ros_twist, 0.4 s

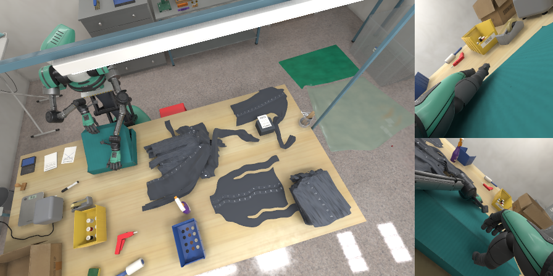R 491 39 218, 17 1 -99, 98 9 17, 51, tips 15 14 124, 21 80 125, 5 80 125, -12 81 122, -27 82 109. L 750 95 49, 18 -13 -98, -93 30 -21, 0, tips 64 -96 80, 23 -81 105, 5 -84 111, -13 -78 105, -32 -69 91. Base. Camera 1426 761 1450, -44 5 -90, 26 96 -8

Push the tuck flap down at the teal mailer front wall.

right_twist: {linear: {x: 0.014, y: -0.001, z: -0.059}, angular: {x: 0.05, y: -0.60, z: -0.01}}
right_gripper: {position: 0.052}
right_thumb: {thumb_x: 0.000, thumb_y: 0.000, thumb_z: 0.000}
right_index: {index_x: 0.000, index_y: 0.000, index_z: 0.000}
right_middle: {middle_x: 0.000, middle_y: 0.000, middle_z: 0.000}
right_ring: {ring_x: 0.000, ring_y: 0.000, ring_z: 0.000}
right_little: {little_x: 0.000, little_y: 0.000, little_z: 0.000}
left_twist: {linear: {x: 0.000, y: 0.000, z: 0.000}, angular: {x: 0.00, y: 0.00, z: 0.00}}
left_gripper: {position: 0.000}
left_thumb: {thumb_x: 0.000, thumb_y: 0.000, thumb_z: 0.000}
left_index: {index_x: -0.003, index_y: 0.002, index_z: -0.002}
left_middle: {middle_x: 0.000, middle_y: 0.000, middle_z: 0.000}
left_ring: {ring_x: 0.000, ring_y: 0.000, ring_z: 0.000}
left_little: {little_x: 0.000, little_y: 0.000, little_z: 0.000}
cmd_vel: {linear: {x: 0.000, y: 0.000}, angular: {z: 0.000}}
